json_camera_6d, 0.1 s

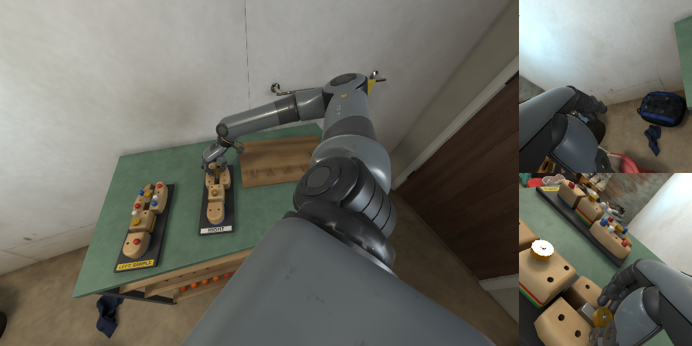R -181 -11 734, 0 64 77, -96 21 -18, 29, tips 17 24 124, 26 69 125, 6 70 125, -13 40 67. L -559 332 78, 0 64 77, 79 47 -39, 96, tips 17 13 122, 29 -106 123, 6 -107 125, -18 -107 121. Base. Head -52 50. Camera 629, 0 -64 -77
{"right": {"position": [-0.181, -0.011, 0.734], "rotation": [0.271, 0.738, -0.618, -0.962, 0.207, -0.176], "gripper": 0.029, "thumb": [0.017, 0.024, 0.124], "index": [0.026, 0.069, 0.125], "middle": [0.006, 0.070, 0.125], "ring": [-0.013, 0.040, 0.067]}, "left": {"position": [-0.559, 0.332, 0.078], "rotation": [0.613, -0.606, 0.507, 0.790, 0.470, -0.394], "gripper": 0.096, "thumb": [0.017, 0.013, 0.122], "index": [0.029, -0.106, 0.123], "middle": [0.006, -0.107, 0.125], "ring": [-0.018, -0.107, 0.121]}, "base": [0.000, 0.000, 0.000], "head": [-0.911, 0.873]}

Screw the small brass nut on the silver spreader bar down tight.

{"right": {"position": [-0.182, -0.011, 0.734], "rotation": [0.271, 0.738, -0.619, -0.963, 0.207, -0.175], "gripper": 0.019, "thumb": [0.017, 0.029, 0.124], "index": [0.026, 0.065, 0.125], "middle": [0.006, 0.065, 0.125], "ring": [-0.013, 0.040, 0.066]}, "left": {"position": [-0.560, 0.331, 0.078], "rotation": [0.613, -0.606, 0.507, 0.790, 0.470, -0.394], "gripper": 0.096, "thumb": [0.017, 0.013, 0.122], "index": [0.029, -0.106, 0.123], "middle": [0.006, -0.107, 0.125], "ring": [-0.018, -0.107, 0.121]}, "base": [0.000, 0.000, 0.000], "head": [-0.911, 0.873]}
